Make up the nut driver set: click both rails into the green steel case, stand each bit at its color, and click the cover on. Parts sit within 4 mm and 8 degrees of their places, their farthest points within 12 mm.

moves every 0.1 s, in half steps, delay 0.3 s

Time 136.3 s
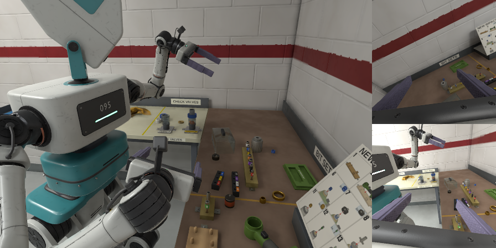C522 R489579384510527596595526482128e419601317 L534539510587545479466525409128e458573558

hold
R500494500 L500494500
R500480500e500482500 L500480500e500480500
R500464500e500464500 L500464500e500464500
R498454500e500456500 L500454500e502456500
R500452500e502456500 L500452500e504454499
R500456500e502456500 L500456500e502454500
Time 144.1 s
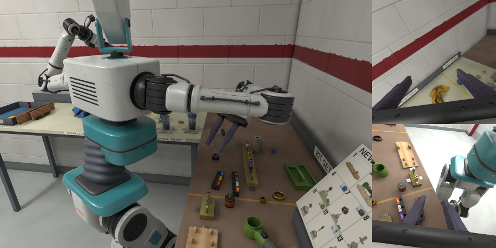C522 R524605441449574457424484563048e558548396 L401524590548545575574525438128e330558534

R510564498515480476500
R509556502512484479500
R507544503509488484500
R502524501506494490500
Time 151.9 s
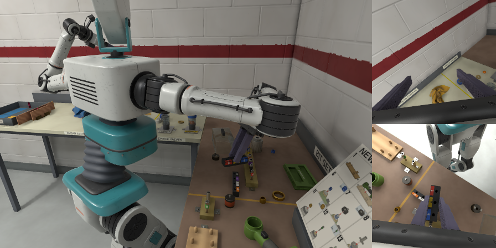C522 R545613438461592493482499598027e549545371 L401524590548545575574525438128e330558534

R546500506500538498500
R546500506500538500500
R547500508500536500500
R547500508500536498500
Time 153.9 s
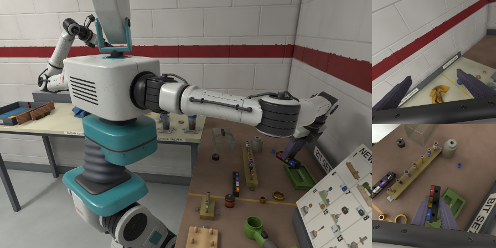C522 R599617444488592538595500530027e550545371 L401524590548545575574525438128e330558534

R525534500500534498500
R515534501500530500500
R506530499500524500500
R502522500500518500500
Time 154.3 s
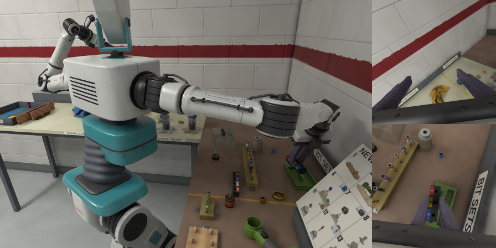C522 R607624445499592539600500503027e550546372 L401524590548545575574525438128e330558534

R500512500500510500500
hold
hold
hold
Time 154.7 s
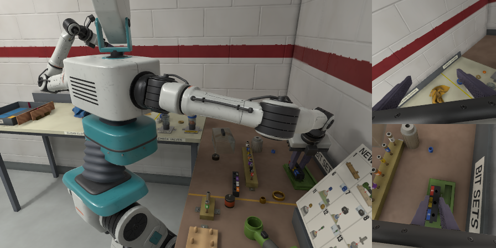C522 R608629445505592539599500488027e550547372 L401524590548545575574525438128e330558534

R502502500
R501508498502500500500
R500518498
R500524498
R500532498
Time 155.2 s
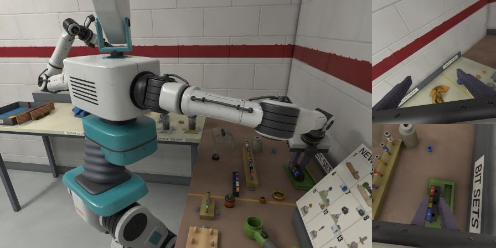C522 R608630445505592539599500488027e550547372 L401524590548545575574525438128e330558534

R500542498
R499542496
hold
hold
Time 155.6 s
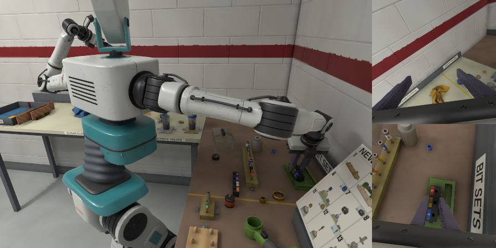C522 R608632445505592539599499488028e550548373 L400524590548545575575524438128e330558533

hold
R498540492
R498550492
R498552490
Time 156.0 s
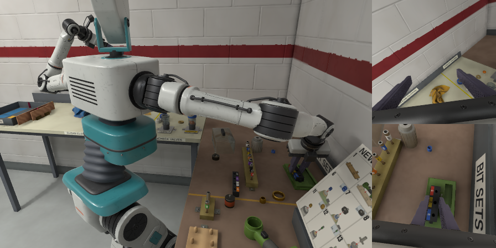C522 R608633445506590543599500488027e550548372 L400524590548545575575524438128e330558533

hold
hold
hold
R499524494
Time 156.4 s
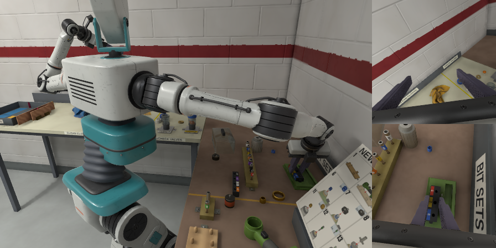C522 R608633445506590544599499488027e550548372 L400524590548545575575524438128e330558533

R499502496
R499498496
R500496498
hold
hold
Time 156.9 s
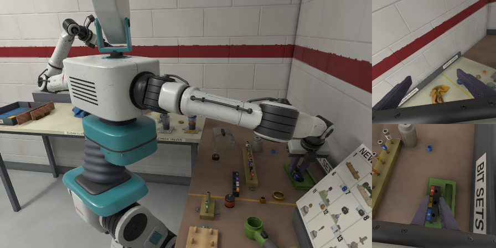C522 R608633445505591542599500488027e549548371 L401524590548545575574525438128e330558534

R499500496496500501510
R499500496496500501508
hold
hold
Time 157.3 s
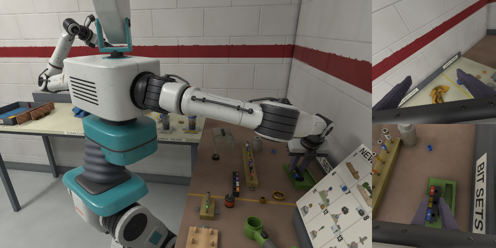C522 R608633445505591541599500488027e550548372 L401524590548545575574525438128e330558534

hold
hold
R500498498
hold
hold
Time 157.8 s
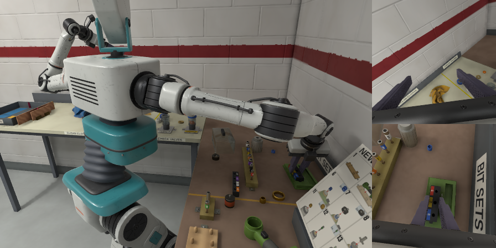C522 R608633445505591541599500488037e550548371 L401524590548545575574525438128e330558534

hold
R498480500498494500500
R496460501500486500500
R494460501500476500500
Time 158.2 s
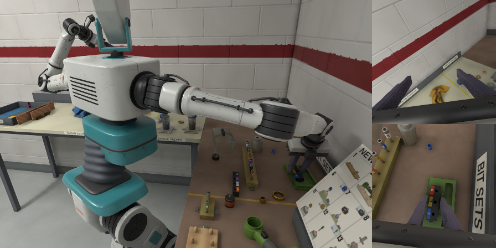C522 R608633445505592539599500488035e550548372 L401524590548545575574525438128e330558534

R487468499500468500500
R482472500500464500500
R475474500500464500500
R467478499500464502500
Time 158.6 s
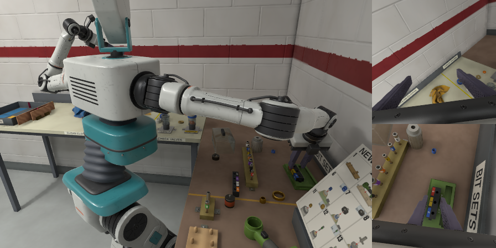C522 R607625445500592539600500502035e550547372 L401524590548545575574525438128e330558534

R463482498500464502500
R458488497500464500500
R456492498500464500500
R458496495498464500500
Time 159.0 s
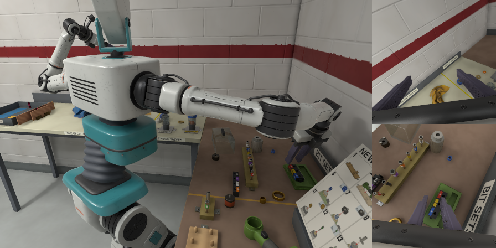C522 R601620444488592538596500529035e550546373 L401524590548545575574525438128e330558534

R460498495498464500500
R460500495500464500500
R460500495500464502500
R462500494500464502500e505494505
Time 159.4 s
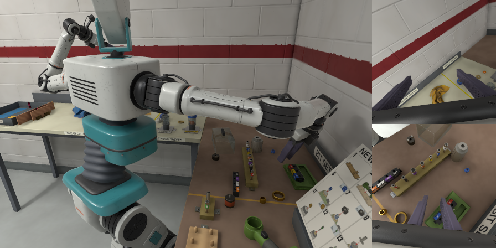C522 R591618444479592533584500555035e550546372 L401524590548545575574525438128e330558534

R464502494500464500500
R466500494500464500500
R465500492498464500500
R466500494498464500500
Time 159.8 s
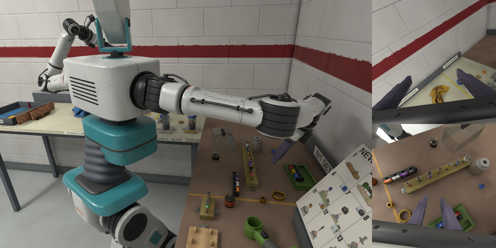C522 R583618443470592526565500576035e550545372 L401524590548545575574525438128e330558534

R466500494500464500500
R468500493500464502500
R468500493500464502500
R470502493500464500500
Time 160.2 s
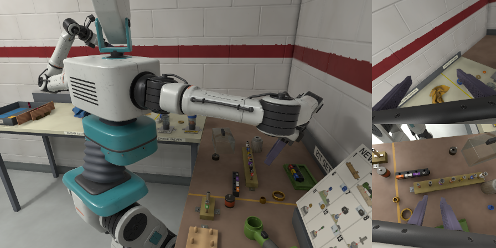C522 R575618441464592516541500591035e551545373 L401524590548545575574525438128e330558534

R470500493500464500500
R470500493500464500500
R470500493498464500500
R472500492498464500500
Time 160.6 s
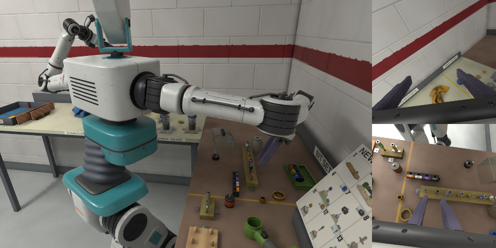C522 R568618439461592506514500599035e551546375 L401524590548545575574525438128e330558534

R472500492500464500500
R472502492500464500500
R473502492500464500500
R473502492500464502500
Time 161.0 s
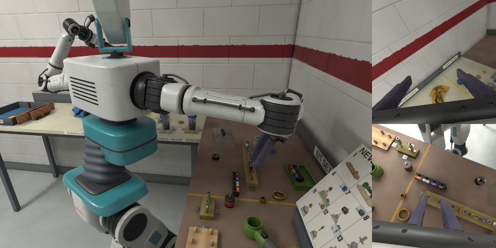C522 R561618438461592494486500599035e552546376 L401524590548545575574525438128e330558534

R473502492500464500500
R475504491500466500500
R475504491498466500500
R478504493498464500500
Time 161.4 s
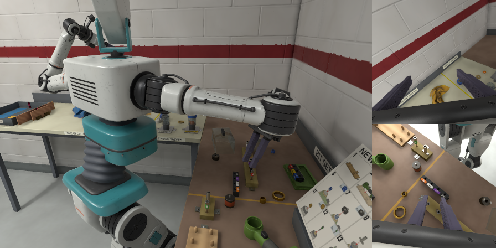C522 R555619436464592484459500591035e553547377 L401524590548545575574525438128e330558534

R480504492500464500500e505496511
R480506492500464500500
R482508492500464500500
R484510491499464502500
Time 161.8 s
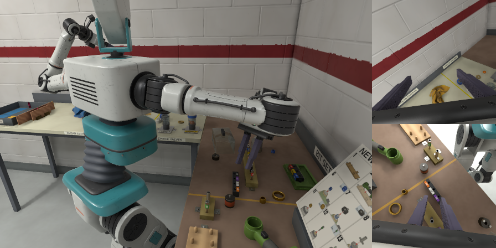C522 R550620434470592474436500576035e553547379 L401524590548545575574525438128e330558534

R486510493500464500500
R486512493500464500500
R488516493500466500500
R495520495500466500500
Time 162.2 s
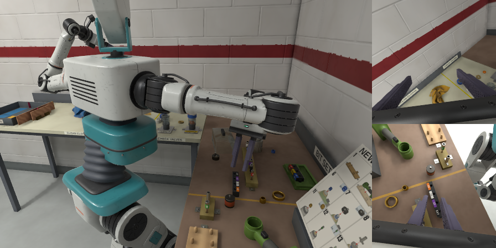C522 R546621432478592467417500555035e554548381 L401524590548545575574525438128e330558533

R497520497500468500500
R499518496500472500500
R501516498500478500500
R500510500500488500500
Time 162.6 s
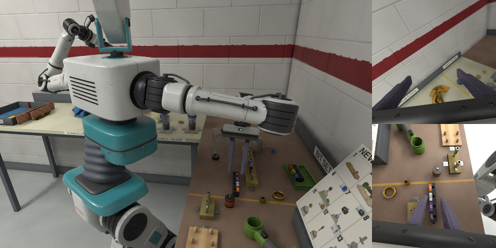C522 R544625431488592462405500531035e555549383 L401524590548545575574525438128e330558533

hold
hold
R500500500
R500504500
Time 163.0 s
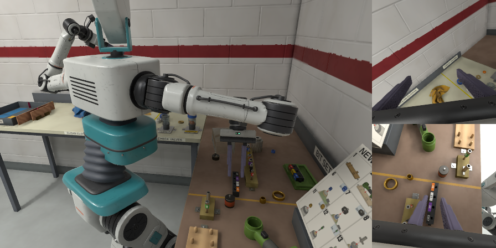C522 R544628431493592461402500518035e555550384 L401524590548545575574525438128e330558533

R501516498
R503528497499502502500
R503530497
R501526498
R500514498
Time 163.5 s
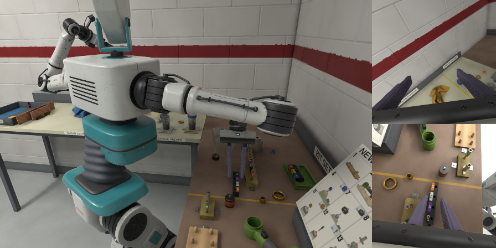C522 R544630430493592461402500518035e555551384 L401524590548545575574525438128e330558533

R500504500
hold
R500500500500500500465
hold
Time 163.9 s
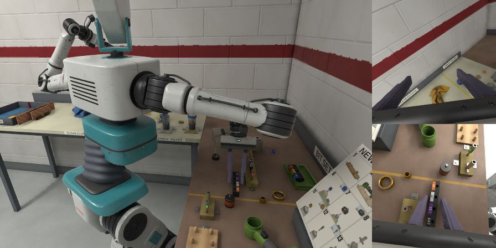C522 R544635430492591460402499519035e555552385 L401524590548545575574525438128e330558533

hold
hold
hold
hold
R500480500500506500500
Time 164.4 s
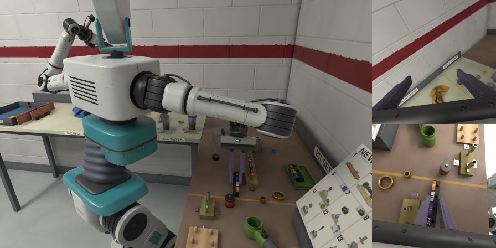C522 R544635430492591460402499519022e555552385 L401524590548545575574525438128e330558533

R498460500500514500500
R497454503500526500500
R497458503500534500500
R497462503500536500500
R497464505500536500500
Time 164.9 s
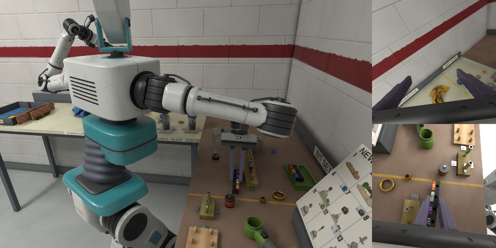C522 R544629430489592461404500526022e554550383 L401524590548545575574525438128e330558533

R498466509500536500500
R500468508500536500500
R504472507500536500500
R506478509500536500500
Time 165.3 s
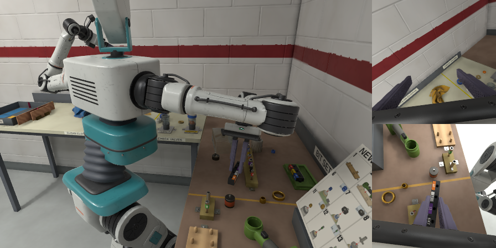C522 R543621431479592466415500552022e553548379 L401524590548545575574525438128e330558533

R510484510500536500500
R515488511498536500500
R519492510498536500500
R521494510500536500500
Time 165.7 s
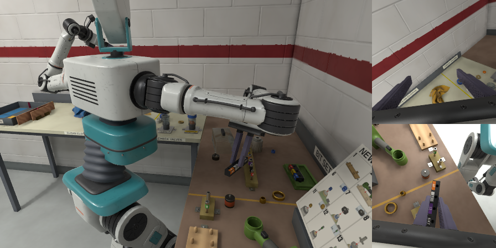C522 R544616433471592472430500572022e553547377 L401524590548545575574525438128e330558533

R525498509502536500500
R528500508500536498500
R529500510500536498500e499492494
R531500509500536500500e499488494
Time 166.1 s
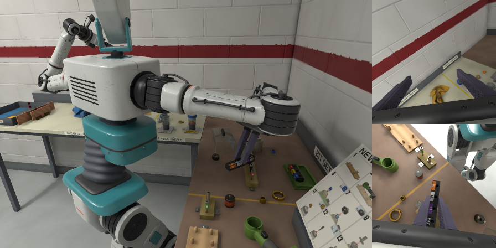C522 R549614435463591482456500590022e552546375 L401524590548545575574525438128e330558533

R533498509500536500500e496494493
R533498509500536500500
R535500508500536500500
R537500508501536498500
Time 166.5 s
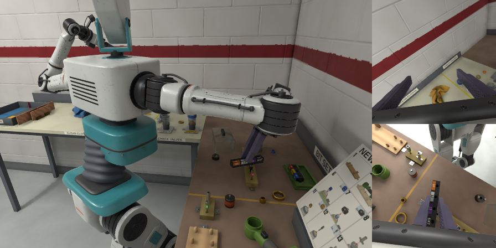C522 R556614437460591493483500599022e551544374 L401524590548545575574525438128e330558534

R537500508500536498500
R539500507500536500500
R539500507500536500500
R541500507500536500500
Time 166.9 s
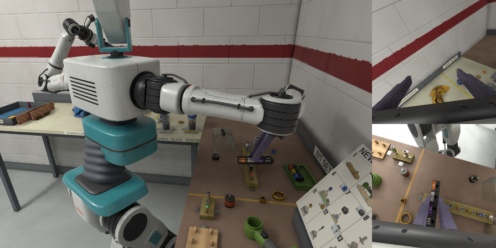C522 R563614439460592504511500599022e550544373 L401524590548545575574525438128e330558534

R541500507500536498500
R541500509500536498500
R543502507500536500500
R545502506502536500500
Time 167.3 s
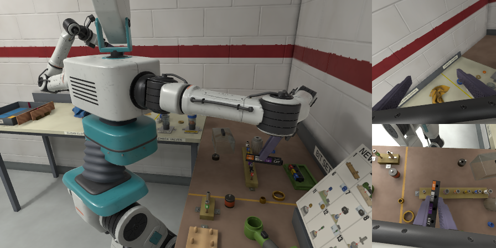C522 R572614441462591515539501592022e550544372 L401524590548545575574525438128e330558534

R546502506502536500500
R548504505500536500500
R548506505500536498500
R550506505500536498500
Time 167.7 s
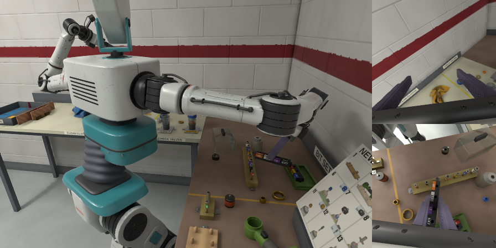C522 R581614442467591524560500580022e550545373 L401524590548545575574525438128e330558534

R554506504500536500500
R556508503500536500500
R558510503500536498500
R560512503500536498500
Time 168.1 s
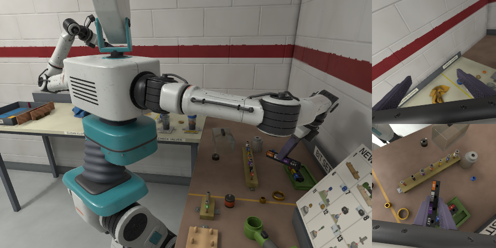C522 R593616443477592533582500557022e551546375 L401524590548545575574525438128e330558534

R560516501500536500500
R559520499500536500500
R553526500500536498500
R545530500500536498500
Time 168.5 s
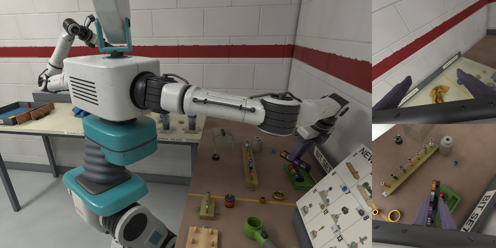C522 R606618444486592538595501532022e553547379 L401524590548545575574525438128e330558534

R530530497500534498500
R516528498502530500500
R508524500502524500500
R502518500500518500500
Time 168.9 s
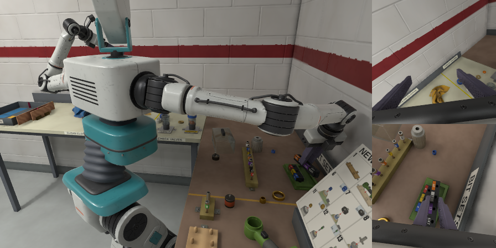C522 R617624444497592540600501505022e554549381 L401524590548545575574525438128e330558534

R500510500500510500500
hold
R500500500500500500500
R500498500
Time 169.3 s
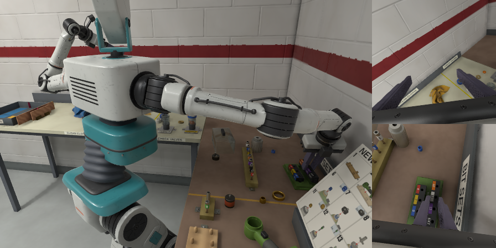C522 R619629444504591540599500488022e553550379 L401524590548545575574525438128e330558534

hold
R498502500
R498506500
R498514500
R499522502
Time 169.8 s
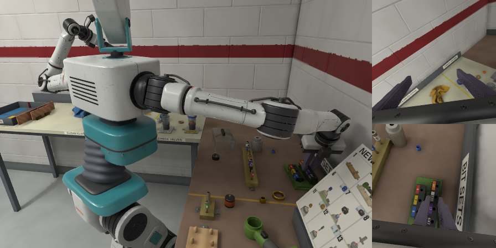C522 R619629444505591540599500488022e553550379 L401524590548545575574525438128e330558534

R500526500e504502509
R500536498502498500500
R499542496
R499550494
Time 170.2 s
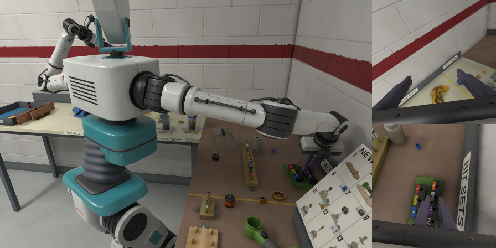C522 R619632444505592539599500488022e553550380 L400524590548545575575524438128e330558534

R498550492
R498552492
hold
hold
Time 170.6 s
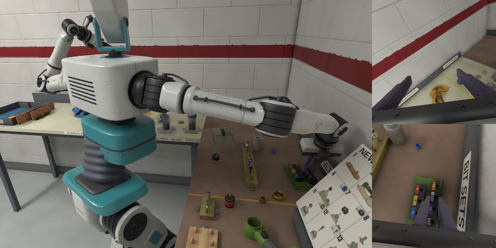C522 R619632444505591541599500488022e554550381 L399524590548545575575524438128e330558533

R499526496
R500506498496498501510
R500500498496498501508
R500502498498500500500
hold
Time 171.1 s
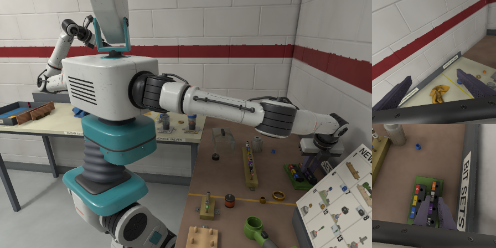C522 R619632444505591541599500488022e553550380 L401524590548545575574524438128e330558533

R500502498
hold
R500498500
R501486504
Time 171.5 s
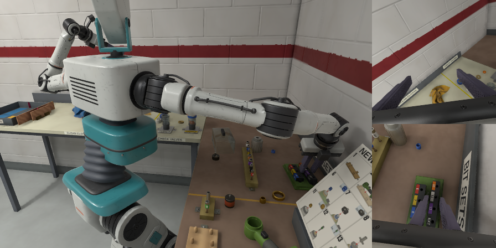C522 R619632444505591541599500488030e553550380 L401524590548545575574525438128e330558534

R500476508
R501482506
R500494502
hold
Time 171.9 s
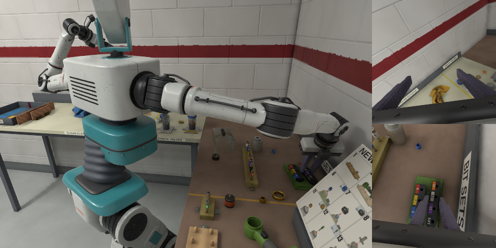C522 R619630444505591540599500488030e553549380 L401524590548545575574525438128e330558533

R500500500500500500470
hold
hold
hold
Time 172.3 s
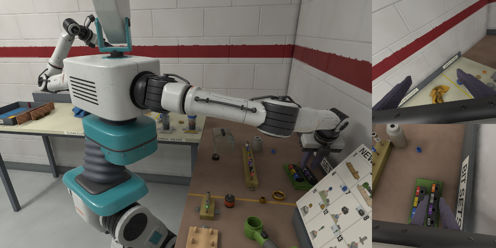C522 R619629445505591540599500488030e553549380 L401524590548545575574525438128e330558533

R500502500
R500512500
R498522500
R500526498
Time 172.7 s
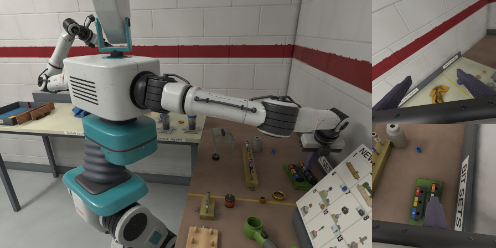C522 R619629445505591540599500488000e553549380 L401524590548545575574525438128e330558533

R501528496
R501540494
R501548494
R498550492
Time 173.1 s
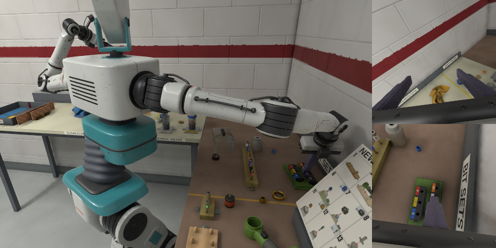C522 R619631445505591541599499488000e553550380 L400524590548545575575524438128e330558533

R498550492
hold
hold
R499520496
